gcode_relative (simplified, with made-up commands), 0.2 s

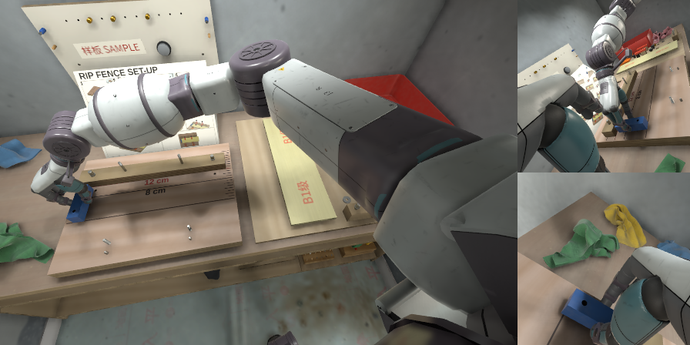R 674 285 78, 0 0 -100, 31 95 0, 12, tips 22 37 153, 23 81 155, 9 56 78. L 635 512 241, 9 -33 -94, -22 91 -35, 119, tips 21 14 152, 30 -130 154, 6 -130 154. Base. Head -27 54. Camera 143 -34 655, 53 -27 -81, -46 -89 0

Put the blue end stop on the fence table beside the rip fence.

T1 G91 G1 X0.0 Y0.0 Z-3.8 A0.7 B-0.4 C0.5 S0.0
